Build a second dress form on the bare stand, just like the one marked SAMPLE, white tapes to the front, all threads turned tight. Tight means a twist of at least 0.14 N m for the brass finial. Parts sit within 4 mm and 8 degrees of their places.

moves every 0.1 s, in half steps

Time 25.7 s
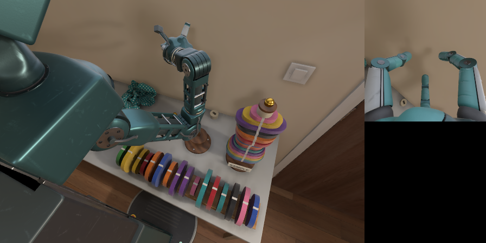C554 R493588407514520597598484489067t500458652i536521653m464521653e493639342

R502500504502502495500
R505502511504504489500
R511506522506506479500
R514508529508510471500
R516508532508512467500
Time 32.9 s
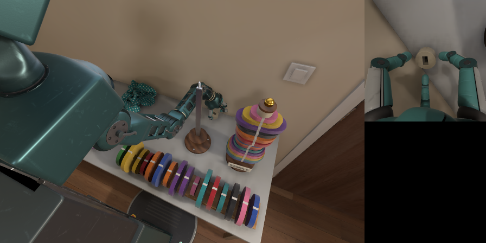C554 R534707411513599511401513494067t500458652i536521653m464521653e473646349

R500530504
R500524500
R500516500
R500508500
hold
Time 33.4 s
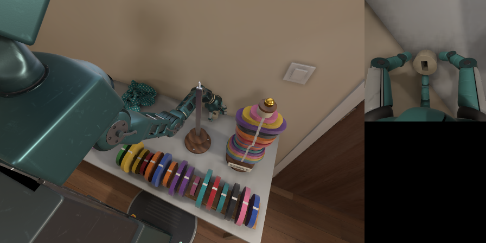C554 R534712412513599511401513494067t500458652i536521653m464521653e474645350

hold
Rt500503500i497498500m503498500
Rt500505500i495497500m505497500
Rt500505500
Rt500505500i495497500m505497500
Rt500505500i495497500m505497500
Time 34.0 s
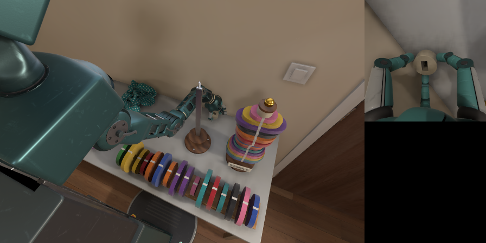C554 R534712412513599511401514494054t500464652i530518653m470518653e474645350

Rt500505500i495497500m505497500
Rt500505500i495497500m505497500
Rt500499500i500500499m502499500
Rt500504499i495497498m505497498
Rt500505498i493496497m506496497
Rt500506498i493496498
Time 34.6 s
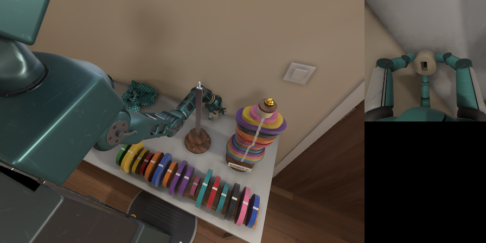C554 R534712412513599511401514494048t500466653i528516652m473515652e474645350

R497494499m505497498
R494488496
R485478496499500498500
R474474497498500496500
R453474501496500495500
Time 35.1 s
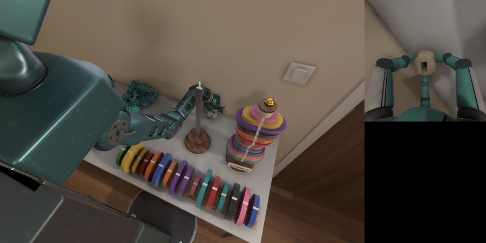C554 R531709411514598511401515494047t500467652i528516652m473515652e471648348

R433478504496500495500
R411484515496500495500
R399490521495500498500
R394490525495500503500
R394492521494500505500
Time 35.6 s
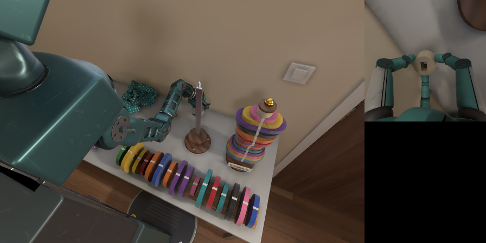C554 R509704415517598507402517493047t500468652i528516652m473515652e460651347

R393492519495500507500
R392490515495500509500
R392488511497500508500
R392490506496500506500
R394494501495500504500
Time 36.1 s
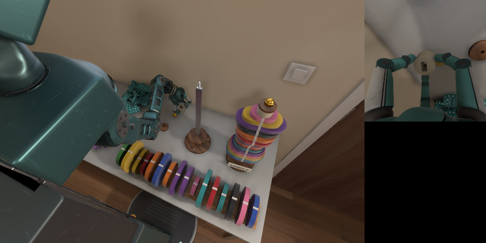C554 R482702418511599504401512493046t500468652i527516652m473515652e450651349

R394496498498500505500
R396506498504500503500
R402514499506500499500
R411522501510500497500
R425522501510500497500
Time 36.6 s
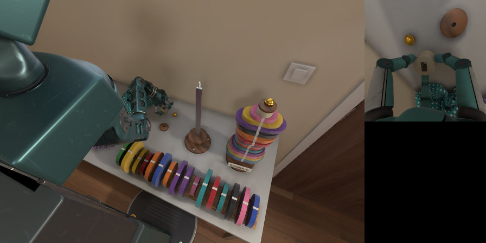C554 R458703418511599506401512493046t500468652i527516652m474515652e440652347

R449518501508500498500
R472510502
R487512502503500501500
R489516501
R493522499
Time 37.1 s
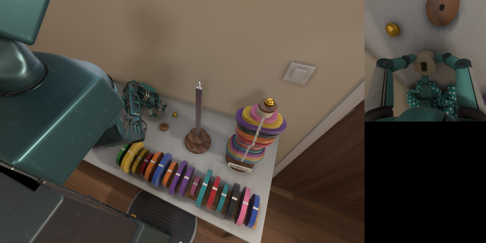C554 R448708418512599511401513494046t500468652i527516652m474515652e437653346

R496520500
R499516503
R501510502
hold
R502502499
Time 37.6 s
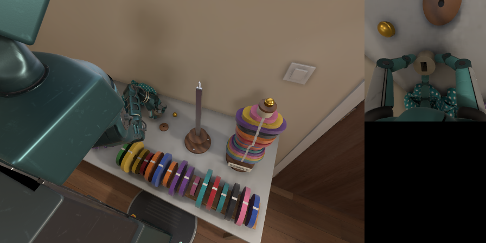C554 R447712419512599511401513494046t500468652i527516652m474515652e437652347

hold
hold
Rt500502500i496498499m504498499
Rt500501500i499499500m501499500
Rt500499500i501500500m499500500
Rt500499500i501501500m499501500
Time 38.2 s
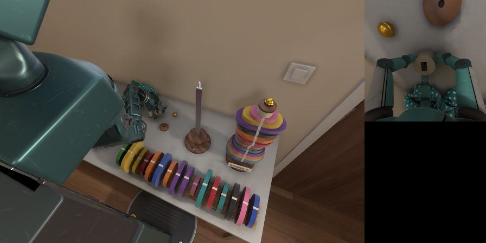C554 R448712419512599511401513494047t500467652i528516653m473516652e437653346

Rt500498500i502501500m498501500
Rt500497500i502501500m498501500
Rt500494500i505503500m494503500
Rt500493500i507504500m492504500
hold
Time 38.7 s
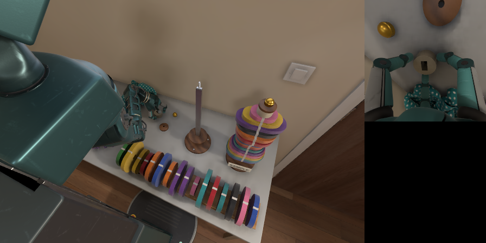C554 R447712419512599511401513494060t500461652i533519653m468519652e437653346

Rt500497500
hold
hold
R500498500
R500492500
R500484500
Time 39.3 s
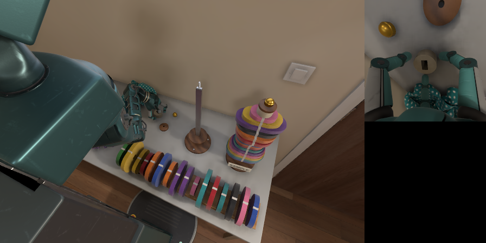C554 R447711419512599511401513494067t500458652i536521653m464521652e437653346

R503470496503502501500
R508458494505504502500
R517448485511508504500
R526444476516512505500
R535442463524516508500
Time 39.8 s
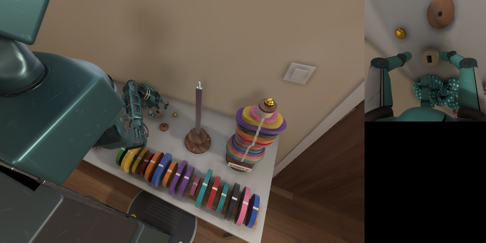C554 R451699415510597520401510501067t500458652i536521653m464521652e439655341

R543442452527518509500
R545438442529520510500
R544434436529522510500
R541432429531520509500
R536430424529518508500
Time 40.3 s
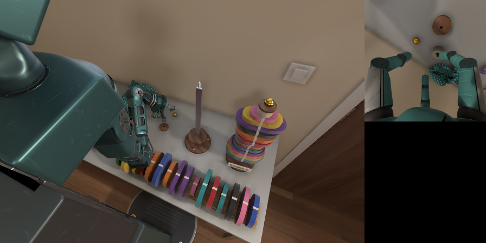C554 R462682400507589544402498520067t500458652i536521653m464521652e444661322

R531434427526516507500
R525442437523514506500
R517458454516510505500
R510474471511508504500
R505488487
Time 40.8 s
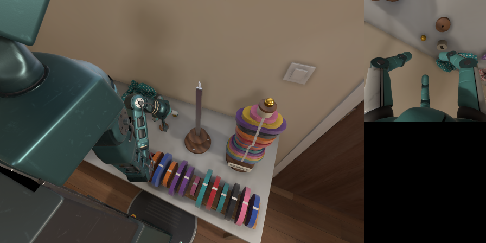C554 R467670387508582557405489528067t500458652i536521653m464521652e445663309

hold
hold
hold
B499500499
B492500491
B480500475
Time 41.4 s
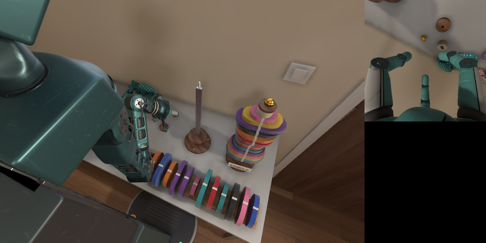C554 R467670387508582557405490529067t500458652i536521653m464521652e445663308

R500498496 B466501456
B454503440
B446503431
B443504430
B446503433
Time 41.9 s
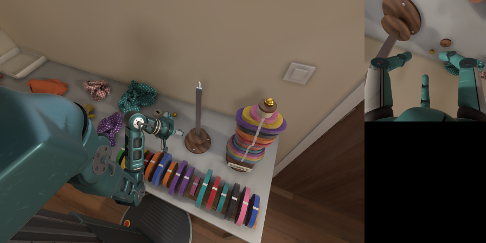C554 R475670362518582555411489545067t500458652i536521653m464521652e438663286

R500502504 B452503440
B463502455
B477501471
R503502505 B489501491
B492500510
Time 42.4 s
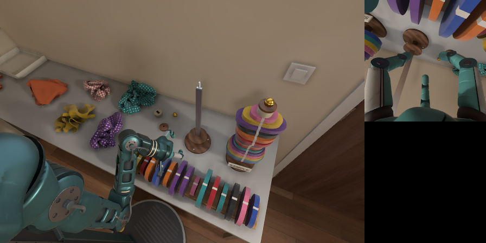C554 R477669337527581551420490559067t500458652i536521653m464521652e429663271

B484500528
R497500504 B472499543
B461499556
R488494490 B454498567
B450497574
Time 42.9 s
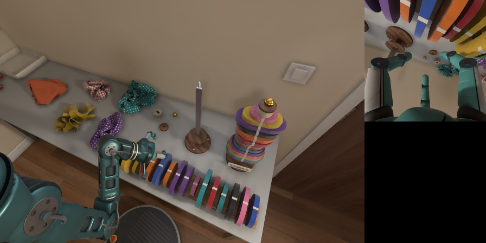C554 R453670335519582554412490547067t500458652i536521653m464521652e417663262

B449497577
R504502503500498500500 B451497574
B455497567
B461498558
B470499544
